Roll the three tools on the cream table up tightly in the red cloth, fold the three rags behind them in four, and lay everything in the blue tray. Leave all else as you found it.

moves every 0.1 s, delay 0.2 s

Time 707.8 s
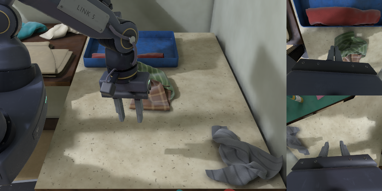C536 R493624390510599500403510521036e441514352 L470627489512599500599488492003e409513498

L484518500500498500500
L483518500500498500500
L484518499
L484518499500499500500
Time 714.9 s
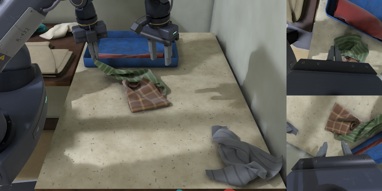C536 R515617450509599508427501568046e460532391 L459630482509600501593492536003e405511495

R504502465499514502500 L510475488498483502500
R504502465499514502500 L510475488499483501500
R504502466500513502500 L510476488499484501500
R503502468500512502500 L509478488499484501500
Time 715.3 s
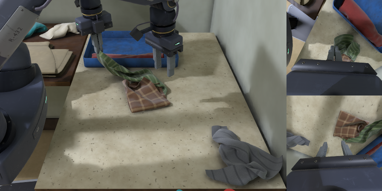C536 R517618436507600506442499582046e459529384 L463619477507600500581495558003e402510493

R503503470500511502500 L509480486499483502500
R501503474500510501500 L509483485499483502500
R501503476500510501500 L508485485499483501500
R500504477500509501500 L508486484500484501500
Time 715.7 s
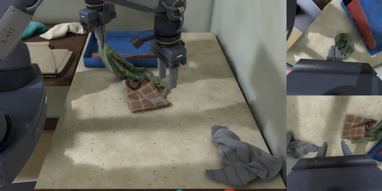C536 R518619424505600505456498590046e459527378 L467611472504600500565497576003e403509492

R500504478501508500500 L508486484500484501500
R501504477501508500500 L508486483500483501500
R500504477500508500500 L507486484499483501500
R500504478500508501500 L507486484499483501500
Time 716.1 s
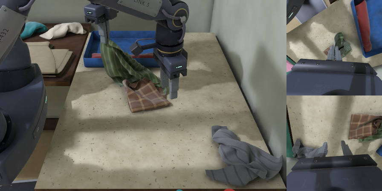C536 R519621414505600506467496594046e458526373 L471606466503600501546498589003e405509490

R500504481500508501500 L507488486499485501500
R501503482500507500500 L506489487500487501500
R500502487500505500500 L504492490500491501500
R499501492 L502495494500494501500
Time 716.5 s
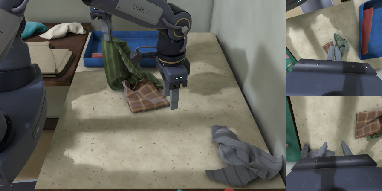C536 R519623406505600505478496598046e458525370 L474601460501600500526500597003e408509488

R499500497500501500500 L500498497
hold
L499499500
hold
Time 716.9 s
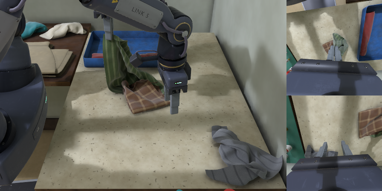C536 R519624404505600505481496598046e457525369 L475600458500600500521500598003e409509488

hold
hold
R499500500
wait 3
R498500504500500500496
R498501508 L498500501
R497503515499500501500 L497501502500499499500
R497505521499500501506 L496501503500498499500
